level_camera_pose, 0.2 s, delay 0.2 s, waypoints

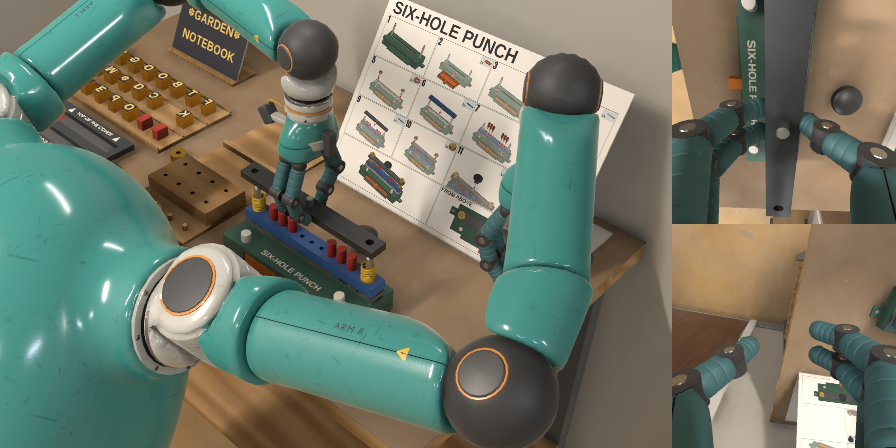R 215 696 759, 0 100 0, -86 0 50, 40, tips 0 -29 146, 12 28 146, -12 28 146. L -30 782 991, 0 100 0, 69 0 73, 21, tips 0 19 144, 12 -20 146, -12 -20 146. Base. Camera 909, 0 64 77, 100 -1 0
R554674440500600500414500550040t500500500i500500500m500500500 L492696498500600500569500573021t500500500i500500500m500500500 B500500500

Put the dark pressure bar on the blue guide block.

R554674440500600500414500551040 L493696498500600498569501572006t500469484i500524490m500526489 B499500500
